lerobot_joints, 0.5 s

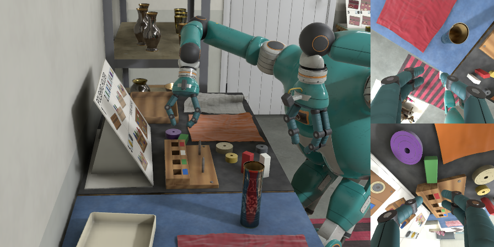R joints 113 96 -77 125 95 -54 -78, 508 -207 86, 36 36 -86, -72 69 -1, 36, tips 0 -27 146, 12 26 147, -12 26 147. L joints 152 84 -103 90 -64 99 -55, 518 320 225, 0 0 -100, 0 -100 0, 31, tips 0 25 145, 12 -24 147, -12 -24 147. Torso joints 344. Base. Camera 1267 964 661, -51 -77 -38, -84 55 1
{"right_j1.pos": 112.7, "right_j2.pos": 95.6, "right_j3.pos": -77.4, "right_j4.pos": 125.4, "right_j5.pos": 94.9, "right_j6.pos": -53.9, "right_j7.pos": -78.4, "right_grip.pos": 29, "right_thumb_x.pos": 0.0, "right_thumb_y.pos": -27.2, "right_thumb_z.pos": 145.6, "right_index_x.pos": 11.5, "right_index_y.pos": 25.9, "right_index_z.pos": 146.7, "right_middle_x.pos": -11.5, "right_middle_y.pos": 26.0, "right_middle_z.pos": 146.7, "left_j1.pos": 151.8, "left_j2.pos": 84.5, "left_j3.pos": -102.8, "left_j4.pos": 90.4, "left_j5.pos": -64.2, "left_j6.pos": 99.2, "left_j7.pos": -54.8, "left_grip.pos": 25, "left_thumb_x.pos": 0.0, "left_thumb_y.pos": 24.6, "left_thumb_z.pos": 145.3, "left_index_x.pos": 11.5, "left_index_y.pos": -23.7, "left_index_z.pos": 146.8, "left_middle_x.pos": -11.5, "left_middle_y.pos": -23.7, "left_middle_z.pos": 146.8, "t1.pos": 344.3, "forward.pos": 0.0, "left.pos": 0.0, "turn_left.pos": 0.0}

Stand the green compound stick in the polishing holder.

{"right_j1.pos": 107.3, "right_j2.pos": 102.0, "right_j3.pos": -79.2, "right_j4.pos": 130.1, "right_j5.pos": 91.6, "right_j6.pos": -46.5, "right_j7.pos": -79.5, "right_grip.pos": 36, "right_thumb_x.pos": 0.0, "right_thumb_y.pos": -31.7, "right_thumb_z.pos": 145.6, "right_index_x.pos": 11.5, "right_index_y.pos": 30.9, "right_index_z.pos": 146.7, "right_middle_x.pos": -11.5, "right_middle_y.pos": 31.1, "right_middle_z.pos": 146.8, "left_j1.pos": 151.8, "left_j2.pos": 84.4, "left_j3.pos": -102.8, "left_j4.pos": 90.4, "left_j5.pos": -64.3, "left_j6.pos": 99.2, "left_j7.pos": -54.8, "left_grip.pos": 25, "left_thumb_x.pos": 0.0, "left_thumb_y.pos": 25.2, "left_thumb_z.pos": 145.6, "left_index_x.pos": 11.5, "left_index_y.pos": -24.1, "left_index_z.pos": 146.9, "left_middle_x.pos": -11.5, "left_middle_y.pos": -24.1, "left_middle_z.pos": 146.9, "t1.pos": 344.3, "forward.pos": 0.1, "left.pos": 0.1, "turn_left.pos": 0.0}
